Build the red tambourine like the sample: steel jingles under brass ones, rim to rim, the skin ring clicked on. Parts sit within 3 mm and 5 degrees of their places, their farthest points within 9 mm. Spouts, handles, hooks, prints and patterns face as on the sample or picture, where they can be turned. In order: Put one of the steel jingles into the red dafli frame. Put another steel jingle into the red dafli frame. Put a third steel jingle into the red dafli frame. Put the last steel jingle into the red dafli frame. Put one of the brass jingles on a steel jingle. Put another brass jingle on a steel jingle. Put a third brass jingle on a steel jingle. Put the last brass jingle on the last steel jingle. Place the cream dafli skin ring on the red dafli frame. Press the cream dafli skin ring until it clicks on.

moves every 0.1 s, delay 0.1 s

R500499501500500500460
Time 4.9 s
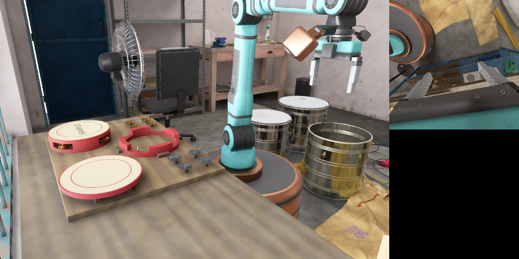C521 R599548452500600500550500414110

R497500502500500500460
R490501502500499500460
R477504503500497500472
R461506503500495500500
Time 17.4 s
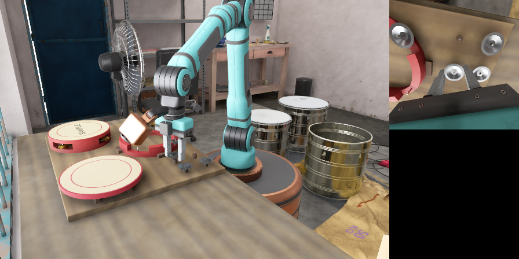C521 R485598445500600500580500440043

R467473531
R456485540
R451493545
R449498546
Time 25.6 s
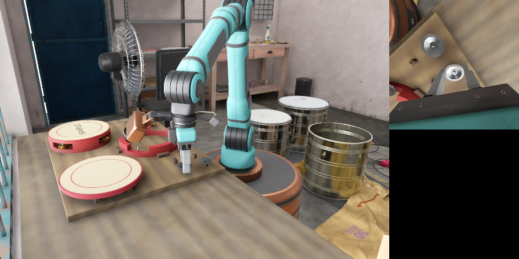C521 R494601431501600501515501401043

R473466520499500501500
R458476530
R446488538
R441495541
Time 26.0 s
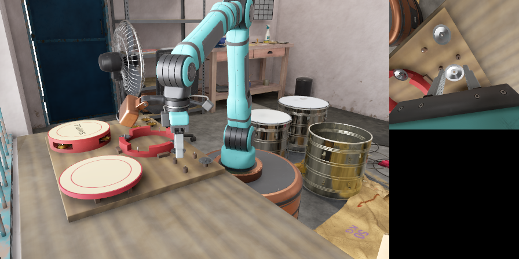C521 R487591436500600500515500401043

R441498542
R442500542
R447501538
R454504533500499501500
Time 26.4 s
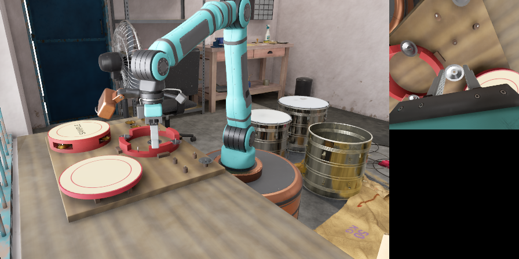C521 R469590448500600500515500401043

R466508524
R478511517
R489510509
R495507505
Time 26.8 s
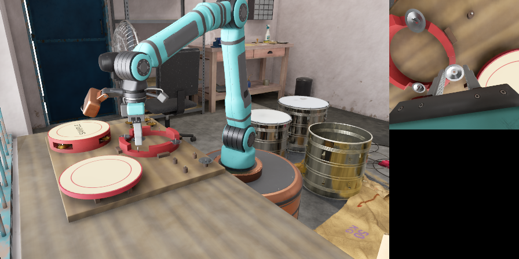C521 R455593458500600500516500401043

R499504502
hold
hold
hold
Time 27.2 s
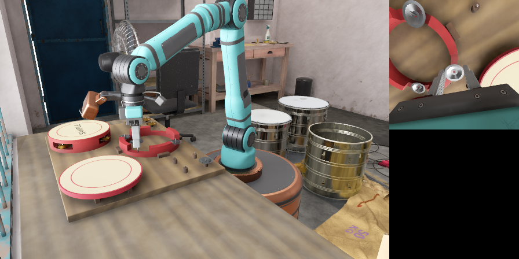C521 R455594458500600500516500401043

hold
R502501501
R504504501
R504508501
R503511501
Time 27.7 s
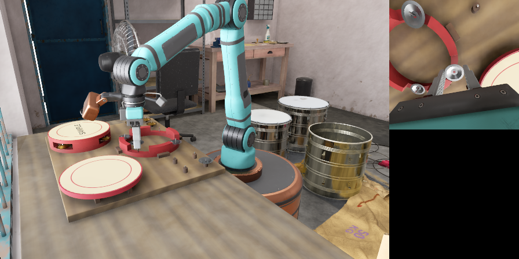C521 R455596458500600500516500401043

R501513501
R501514502
R500512501
R500509501500500500512
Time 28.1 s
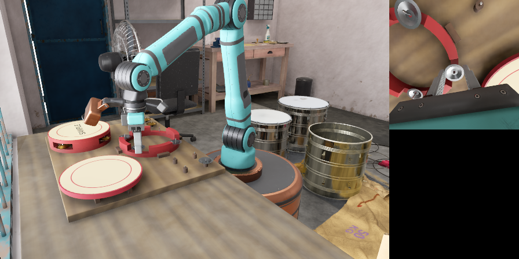C521 R456600458500600500516500401043

R500505501
hold
hold
hold
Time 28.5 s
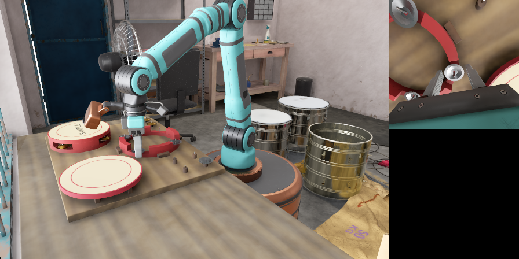C521 R456602458500600500516500401055

hold
R501493501
R501485501
R506472499
R513463497
R530466491
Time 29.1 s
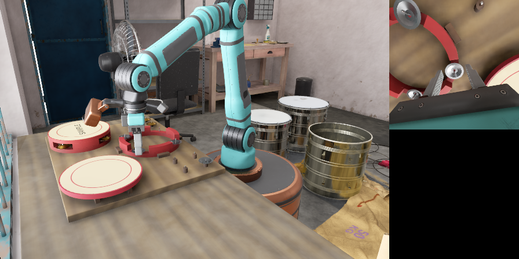C521 R456599458500600500516500401055

R547476486
R560488481
R566496479
R567500478
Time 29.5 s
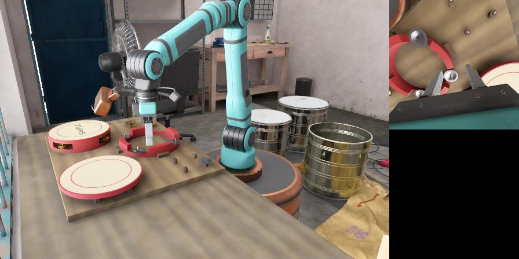C521 R471590453499600500516500401055

R567500478499501499500
R567500479
R565501480
R559503482
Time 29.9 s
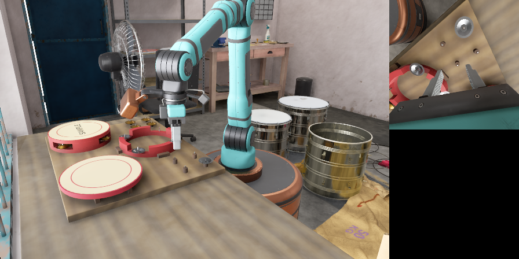C521 R489590447499600500516500401055

R550506484
R536509489
R524512493
R512511497
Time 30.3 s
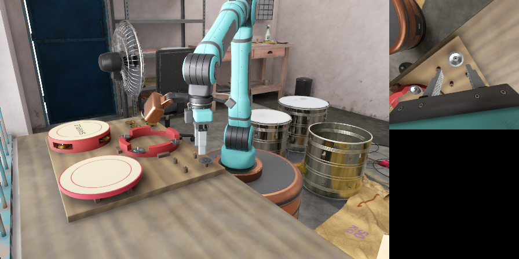C521 R507593441500600500515500401055

R506508499
hold
R500501501
hold
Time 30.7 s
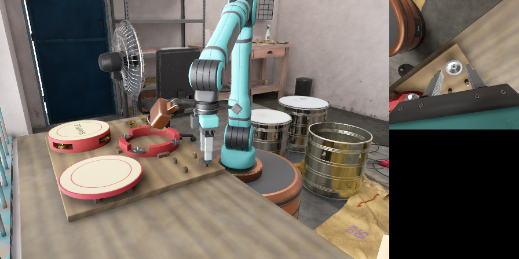C521 R509596440500600499515499401055

hold
hold
R500502501
R500506502501499500500
R500511502
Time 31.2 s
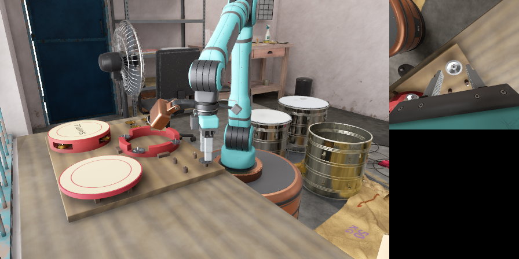C521 R509596440500600499515499401055

R500514501
R501513501
R501510501
hold
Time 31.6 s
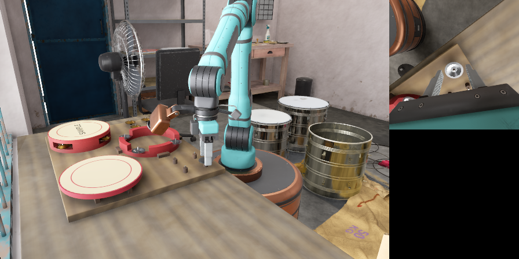C521 R509601440500600500516500401055

R500502502
R500500501
R500499501500500500485
hold
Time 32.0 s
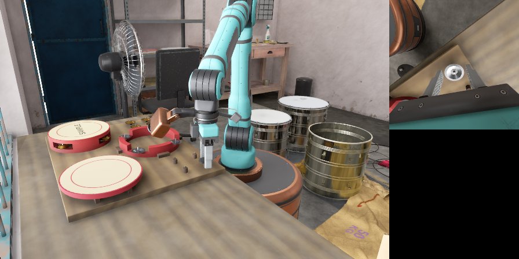C521 R509602440500600501516500401055

hold
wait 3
R500493501
R500485502
R498472505
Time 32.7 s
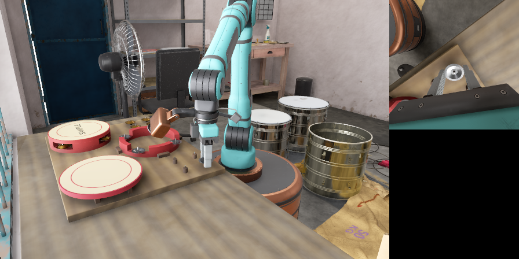C521 R509602440500600501516501401043

R494464512
R484466526
R474475540
R467487552
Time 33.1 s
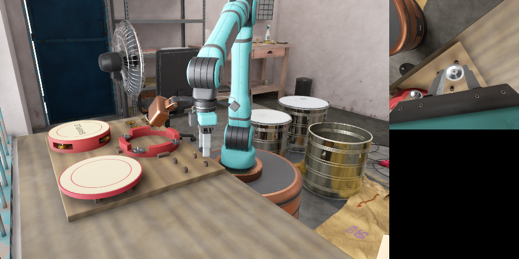C521 R506592444500600500516500401043

R464494557499501500500
R463498559
R462499560
R462500560
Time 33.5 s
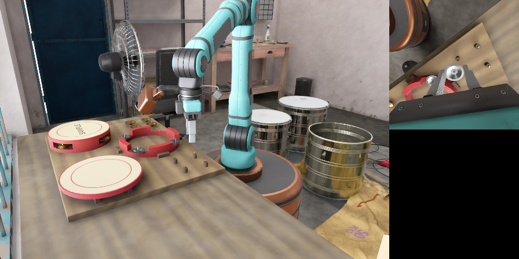C521 R496589460501600499516499401043

R462500560
R462500560
R462499560
R462499559
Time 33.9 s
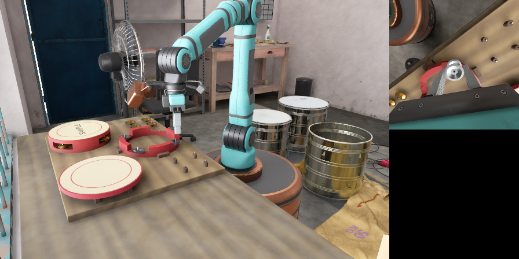C521 R483590481501600499515499401043

R464500557
R467502551
R472505544
R480508533
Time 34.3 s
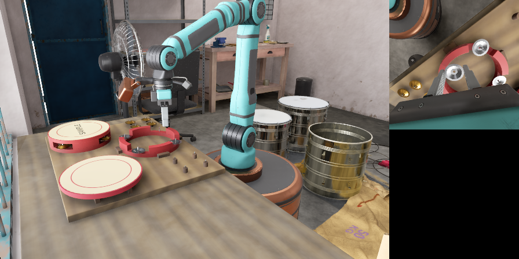C521 R472590496501600499515499401043

R487511522
R493510511
R497508505
hold
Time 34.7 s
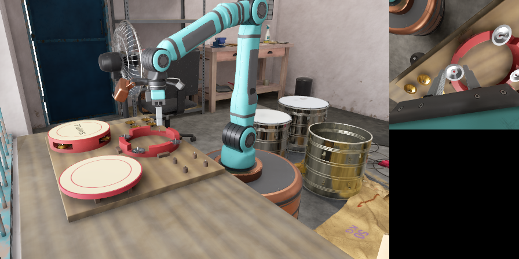C521 R467594505501600499515499401043

hold
hold
hold
R501502500
R502506500
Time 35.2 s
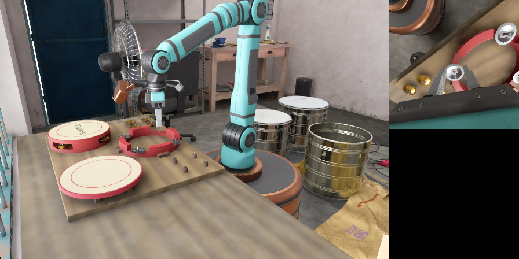C521 R466594505500600500515500401043

R502510500
R502512500
R501512500
R501513500
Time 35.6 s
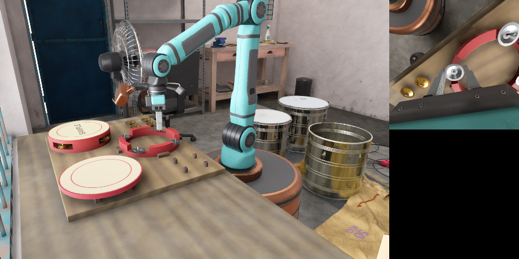C521 R467598505500600500515500401043

R501511501
R501509501500500501512
R500505500
hold
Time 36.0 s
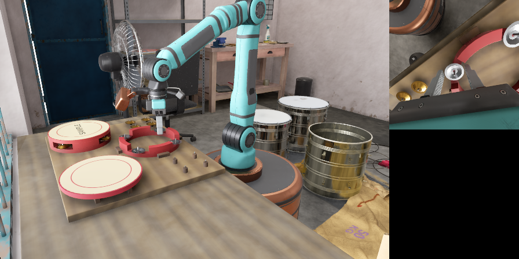C521 R467602505500600500515500401055

hold
hold
R501499501
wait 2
R501493501
R500486501
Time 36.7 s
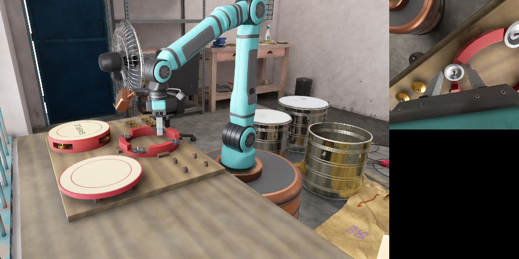C521 R467602505500600500515500401055

R498473506
R494464513
R486467529
R478477544500500499500
